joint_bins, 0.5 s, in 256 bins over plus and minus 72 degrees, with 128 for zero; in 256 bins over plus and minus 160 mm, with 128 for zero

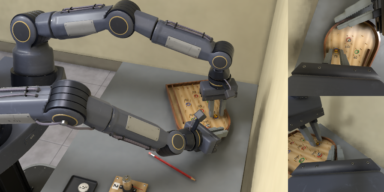R joints -12 85 -2 50 98 27 42, 734 133 41, 57 73 -38, 80 -59 5, 7. L joints -1 77 -16 27 -2 73 113, 701 215 41, 3 -5 -100, -91 -43 -1, 24. Torso joints 541. Camera 787 -671 893, -27 70 -66, 95 32 -4

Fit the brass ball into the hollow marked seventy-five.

128 128 128 128 128 128 128 0 121 91 131 186 126 88 131 55 128
